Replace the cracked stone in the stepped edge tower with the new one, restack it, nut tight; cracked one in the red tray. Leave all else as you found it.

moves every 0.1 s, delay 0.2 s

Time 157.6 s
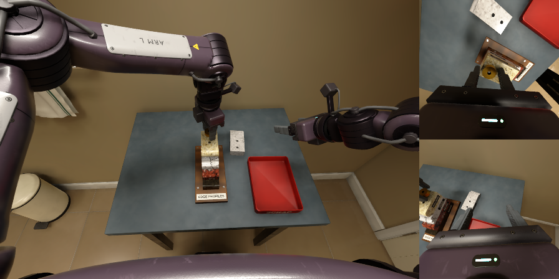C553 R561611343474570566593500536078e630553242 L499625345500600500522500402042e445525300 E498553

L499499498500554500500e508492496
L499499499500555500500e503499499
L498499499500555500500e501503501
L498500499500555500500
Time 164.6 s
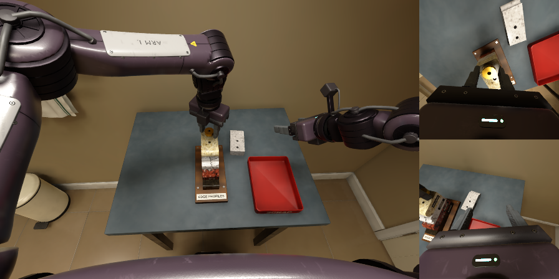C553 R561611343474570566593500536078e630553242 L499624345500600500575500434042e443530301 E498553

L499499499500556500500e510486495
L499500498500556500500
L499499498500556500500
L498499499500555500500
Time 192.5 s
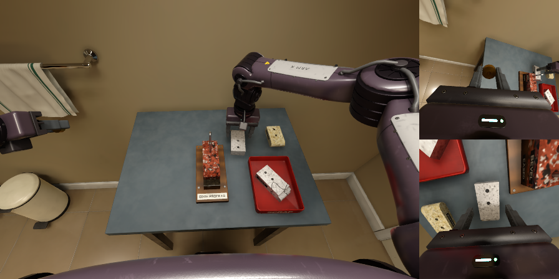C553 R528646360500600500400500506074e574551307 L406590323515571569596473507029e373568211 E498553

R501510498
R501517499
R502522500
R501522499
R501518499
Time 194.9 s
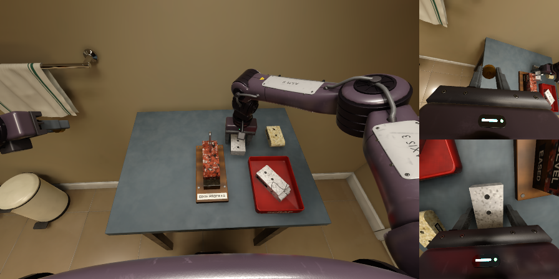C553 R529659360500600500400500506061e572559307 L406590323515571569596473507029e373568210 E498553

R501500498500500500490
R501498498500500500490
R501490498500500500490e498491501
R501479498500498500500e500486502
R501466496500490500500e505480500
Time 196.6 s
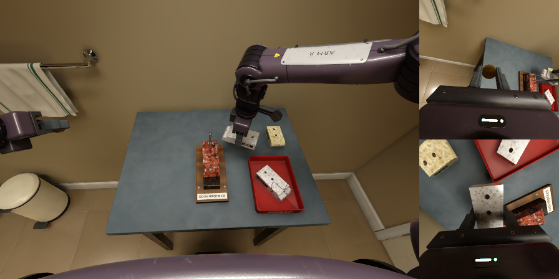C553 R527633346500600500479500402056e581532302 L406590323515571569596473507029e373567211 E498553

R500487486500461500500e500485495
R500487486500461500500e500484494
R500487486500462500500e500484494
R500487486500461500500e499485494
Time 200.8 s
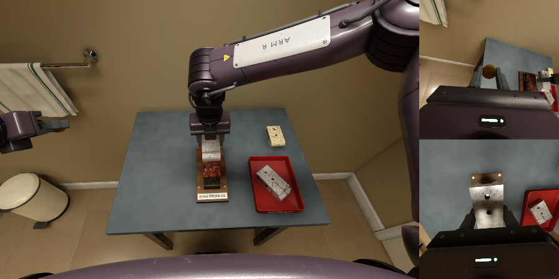C553 R501627335502600503600497504056e559522303 L407590323515571569596473507029e373567211 E498553

R502518499
R501518499
R500516499
R501512498
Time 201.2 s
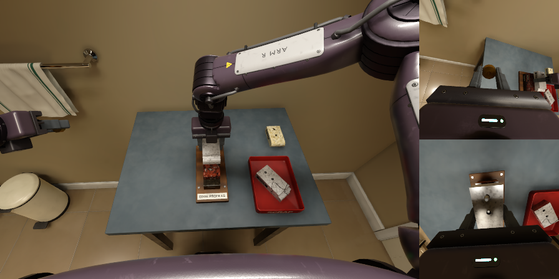C553 R501634335500600500600500504056e559528305 L406590323515571569596473507029e373567211 E498553

R502507498
R502502499
R501499499
hold
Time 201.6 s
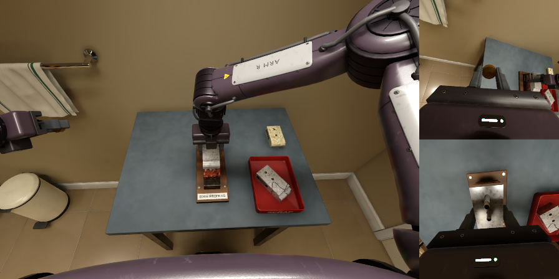C553 R501640335500600500600500504056e559530306 L407590323515571569596473507029e373567211 E498553

hold
R501500499500500500522
hold
hold
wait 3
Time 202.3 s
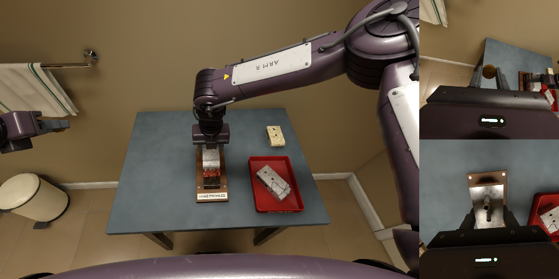C553 R501640336500600500600500504065e558530306 L406590323515571569596473507029e373567211 E498553

R501495499
R501486498e499490497
R502474499
R503462499
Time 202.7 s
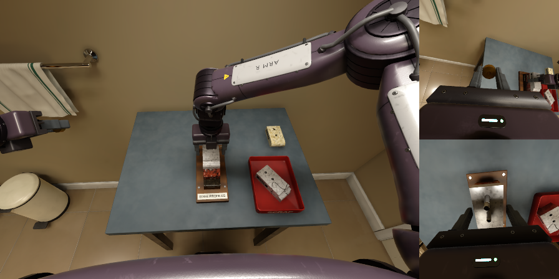C553 R501638335500600500600500504078e558528305 L407590323515571569596473507029e373567211 E498553

R507457501502500500500
R516458505505500501500
R529471510509500501500
R541492516513500500500e532489488
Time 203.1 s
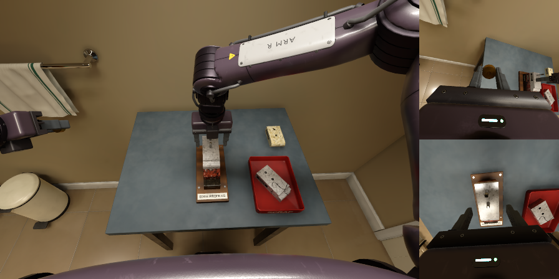C553 R503622336500600503600500504078e565518301 L407590323515571569596473507029e374567211 E498553

R547509518515500500500e534498490
R547516519516500501500e539511493
R546520518516500501500e545526495
R545523517515500501500e548538494
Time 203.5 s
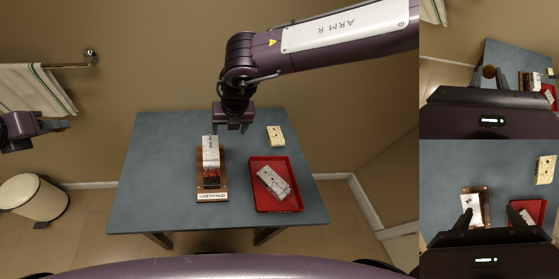C553 R520620344499597523600500505078e582517296 L407590323515571569596473507029e373567211 E498553

R545523517515500501500e548543489
R545522517515500500500e547544482
R545521518516500500500e543542476
R544522517516500501500e540541470
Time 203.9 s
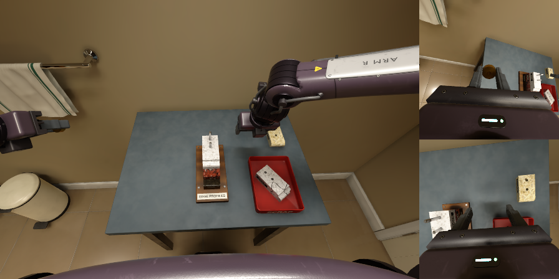C553 R540630352497589545600501505078e603535290 L406590323515571569596473507029e373567211 E498553

R543521516515500501500e535538465
R542519516514500501500e527528470
R534515514512500501500e517520476
R524510509509500500500e510515484
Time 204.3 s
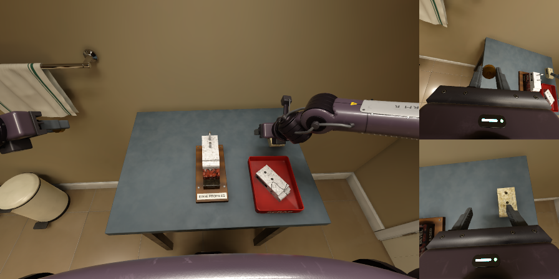C553 R559640360497577563600500504078e618550276 L406590323515571569596473507029e373567211 E498553

R513506505506500500500
R504502502
hold
hold
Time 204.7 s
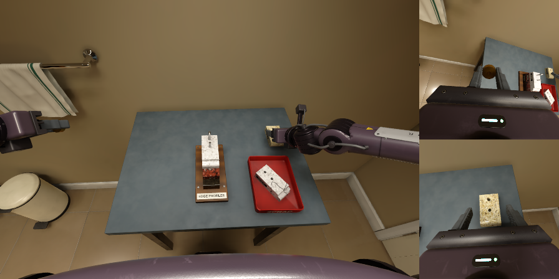C553 R568644364497570572600500504078e621554272 L406590324515571569596473507029e372567211 E498553

hold
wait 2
R499499499
hold
R499500499
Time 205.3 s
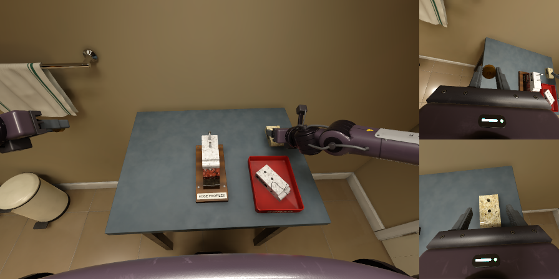C553 R568644364497570572600500504078e621554272 L406590324515571569596473507029e373567211 E498553

hold
hold
R501506502
R501513504
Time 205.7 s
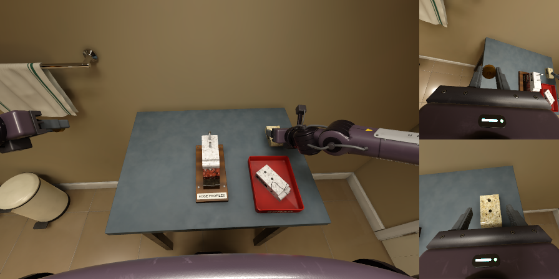C553 R568644364497570572600500504078e621554272 L406590324515571569596473507029e373567211 E498553

R500520506
R500522508
R500520507
R501514504
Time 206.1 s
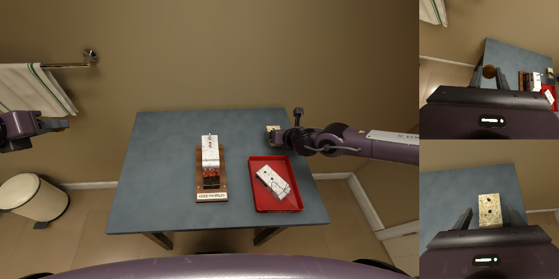C553 R568651367497570572600500504078e618558277 L406590324515571569596473507029e373567211 E498553

R501507501
hold
hold
hold
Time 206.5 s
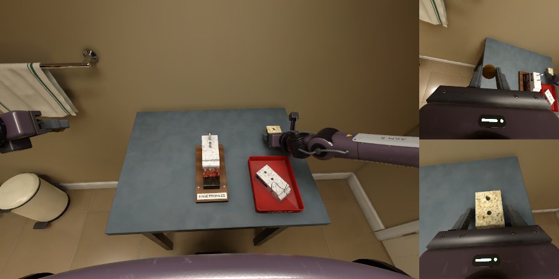C553 R568657369497570572600500504078e616559279 L406590323515571569596473507029e373567211 E498553

hold
hold
R501499499
R502499499
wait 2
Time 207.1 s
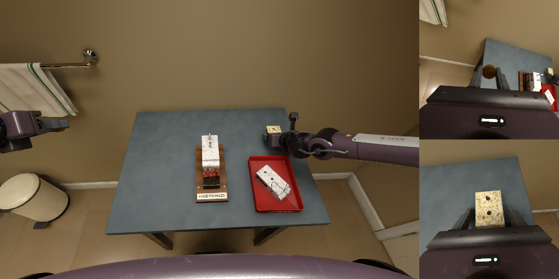C553 R568657369497570572600500504078e616559279 L406590323515571569596473507029e373567211 E498553

hold
R500499499500500500460
R500499499500500500460
R500499499501500500460
hold
R501500499500500500460
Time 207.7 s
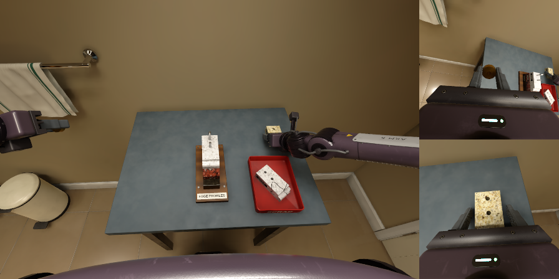C553 R568656369497569572600500504076e616559279 L406590323515571569596473507029e373567211 E498553

R501500499500500500460
R501500499500500500490
R501500499500500500490
R501495499500500500490
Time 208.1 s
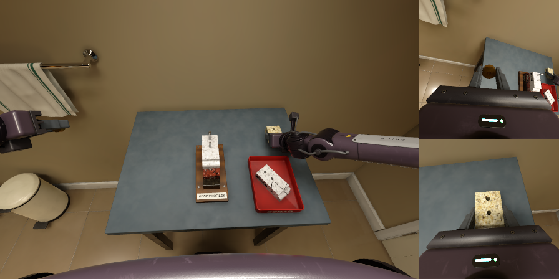C553 R568657369497569572600500504056e617560279 L406590324515571569596473507029e373567211 E498553

R501487499
R497474498
R492463494
R485459486
R475464478
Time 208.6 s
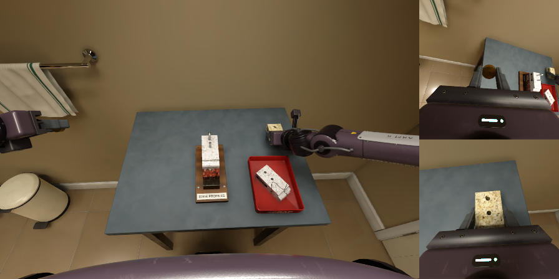C553 R567649368497570572600500504056e619556274 L406590323515571569596473507029e372567210 E498553

R467471473
R464475472
R463476471
R464477470
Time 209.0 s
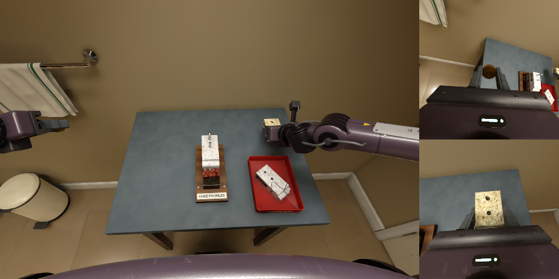C553 R556635358497569572600500504056e620553274 L406590323515571569596473507029e373567211 E498553

R463477470e482493526
R463477470e474493533
R464478471500500500500e467494537
R466479472e459491539
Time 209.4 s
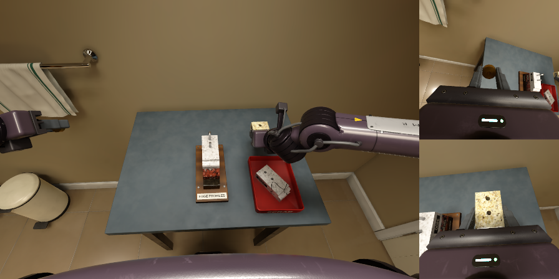C553 R540626345497569572600500505056e613551283 L406590323515571569596473507029e373567211 E498553

R472482477e458484534
R482487484e466479523
R491492490e478480512
R497496495e488485505
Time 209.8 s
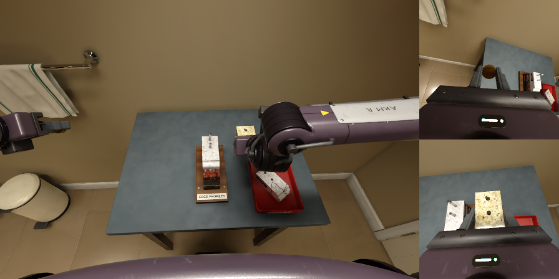C553 R527619335496569572600500505056e597545297 L406591323515571569596473507029e373568210 E498553

R499498497e495493502
Re498498501
hold
hold
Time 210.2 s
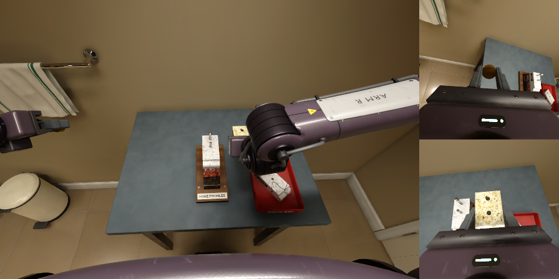C553 R525617333497570572600500505056e594541298 L406590323515571569596473507029e373567211 E498553

hold
R501498498
R500498498
R494498500501500500500e489493505
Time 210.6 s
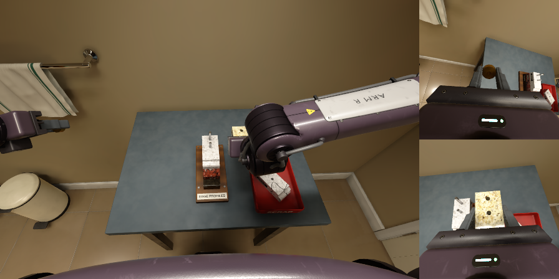C553 R525617333497570572600500505056e594541298 L406590323515571569596473507029e373567211 E498553

R487498503e477485509
R477498506501500499500e463478512
R468498508502500499500e451477513
R463498508502500499500e445476509
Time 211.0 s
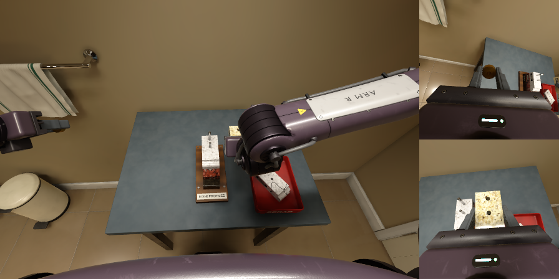C553 R520617335497569572600500504056e583535302 L406590323515571569596473507029e373567211 E498553

R463498508501500499500e446478504
R471499507501500499500e457484500
R481500505e468488497
R491502501501500500500
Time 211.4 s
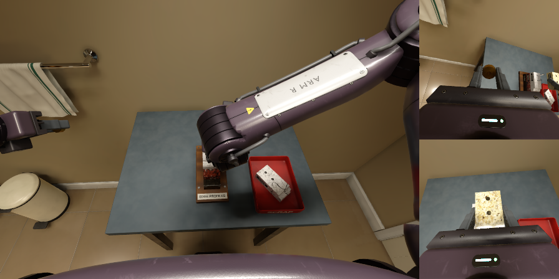C553 R505617339499568574600498504056e561526304 L406590323515571569596473507029e374567211 E498553

R498503499
R501503498
R502500499
hold
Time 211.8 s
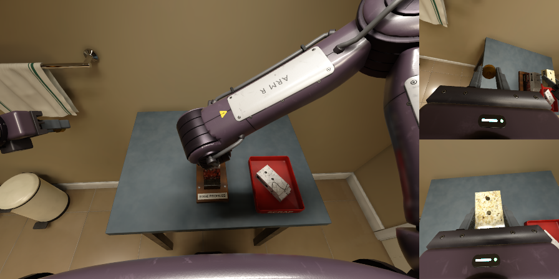C553 R500619340499567574600497504056e556525304 L407590323515571569596473507029e373567211 E498553

hold
hold
hold
hold
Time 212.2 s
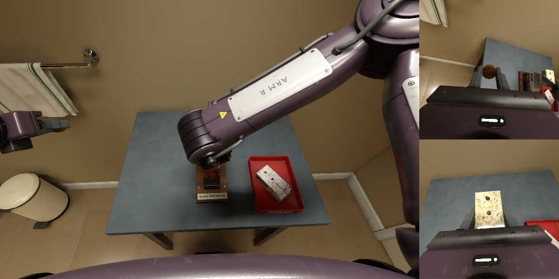C553 R501619340499567574600497504056e556525304 L407590323515571569596473507029e373567211 E498553

R501498498
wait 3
R501503498
R501507498
R501508499
R502509499
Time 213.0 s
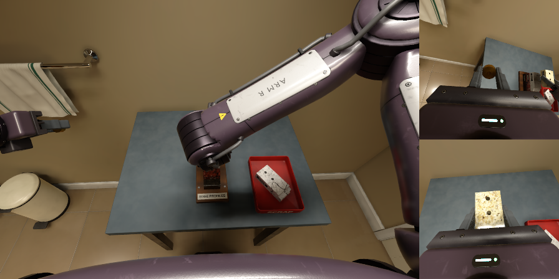C553 R500620340499567574600497504056e555526305 L407590323515571569596473507029e373567211 E498553

R502507498
R501504498
R500501498
hold
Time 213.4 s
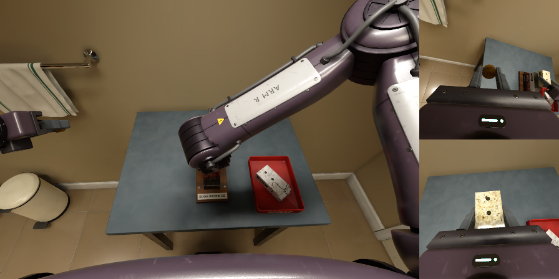C553 R500624340499567574600497504056e555528305 L407590323515571569596473507029e373567211 E498553

hold
R502506498498500502500
R502512499497500503500
R502513499498500502500
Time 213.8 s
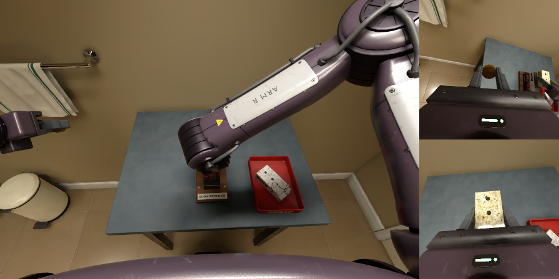C553 R501626340498568573600498504056e555529306 L407590323515571569596473507029e373567211 E498553

R502509499
R501504498
hold
R501499498
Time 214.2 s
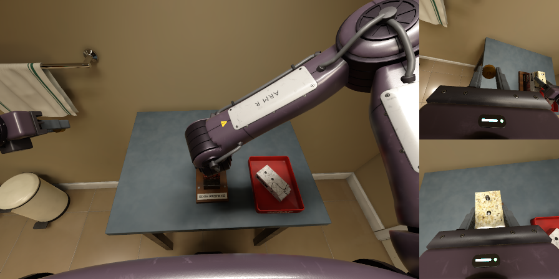C553 R501630340497569572600500504056e556532306 L406590323515571569596473507029e373567211 E498553

hold
R501500499500500500522
hold
hold
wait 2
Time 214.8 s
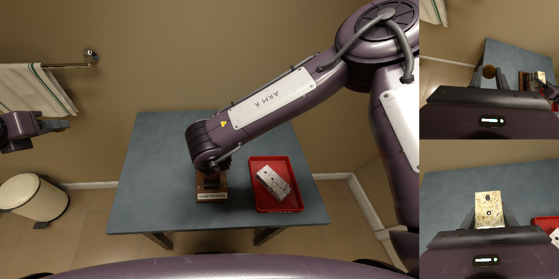C553 R501630341497569572600500504062e556532307 L407590323515571569596473507029e373567211 E498553

hold
R502498499 L503498499
R502490498 L509500500499501500500
R502480497 L518502502497502501500
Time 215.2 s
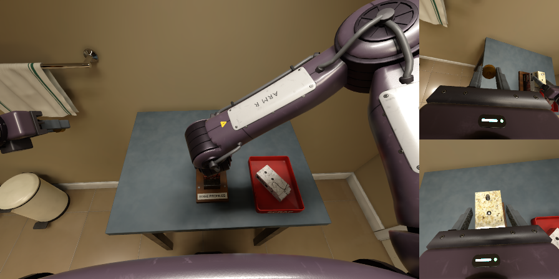C553 R501630340497569572600500504078e556532307 L407590324515571569596473507029e373567211 E498553

R505469496500499501500e512478492 L530503506494502502500
R512462497500498500500 L540504508491502502500
R527467498500496500500 L546506509490503503500
R542477499500494500500 L549507510489504503500
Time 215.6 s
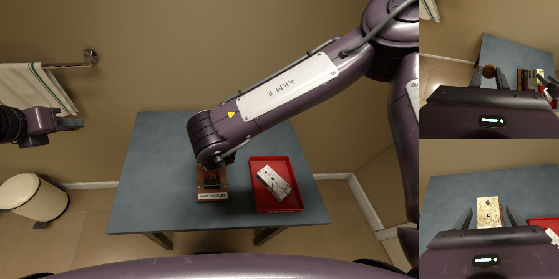C553 R503618340496569572600500506078e563523303 L419592326515577562597476506029e370556224 E498553

R550487500499493500500 L550506510489504503500
R552493500499493500500e577503464 L550506509489503503500e519456562
R553496500500493500500e577511453 L548506509490503503500e528460559
R552496499500492500500e575522442 L547506509490504503500e534467556
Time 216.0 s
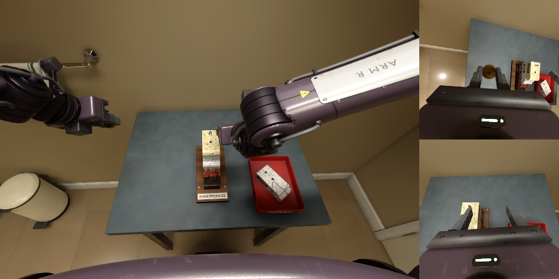C553 R523611340489570570599500516078e594520291 L440596331514587547598481505029e374537251 E498553

R550496499500492500500 L546506508490504503500
R549495500500492500500 L546505508490503504500
R546496500500493500500e541553433 L546506508490503504500
R543497499500493500500e527555441 L545506509490504503500
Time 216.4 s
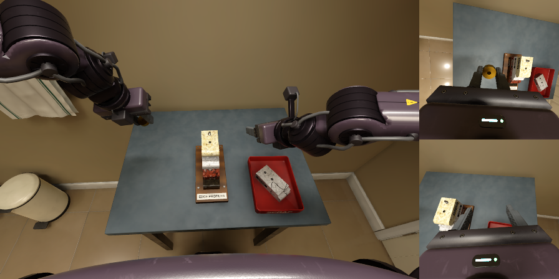C553 R545610340480570568596500527078e623534262 L460599336511594531599487503029e390525275 E498553

R535498499500495499500e512540456 L544506510491504503500
R525498500500497499500 L544506509491503504500
R512498500 L544506509490503505500e563496528
R503499499 L545506509490504504500e569492520
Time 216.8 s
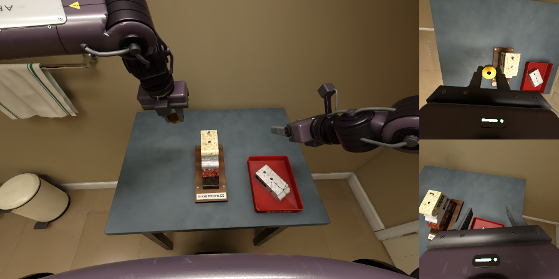C553 R560609340475570567594500535078e630553241 L480602341507599516600494499029e413521291 E498553

R500500498500500500500 L540507508491503504500e565495512
L533507507493502503500e556504508
L519509503496502502500
L505511500
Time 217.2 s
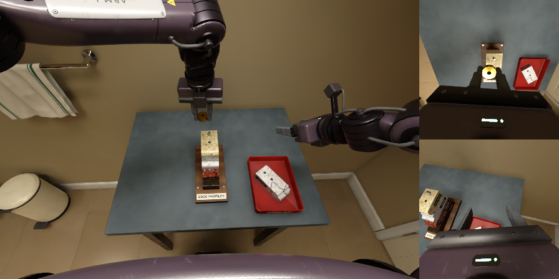C553 R561609340475570566594501535078e630554239 L498605345501600501600500495029e440520297 E498553

R497498499 L498508499
hold
L498500499
hold
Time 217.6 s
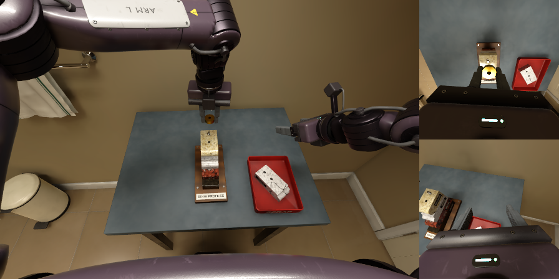C553 R561609340475570566594500535078e631554240 L500609345500600500600500494029e443522298 E498553

hold
hold
hold
hold
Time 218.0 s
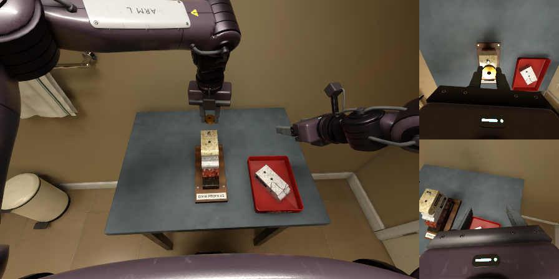C553 R561609340475570566594501535078e630554240 L500609345500600500600500494029e443522298 E498553

hold
R497498499 L497500498
R496498499 L496500499
hold
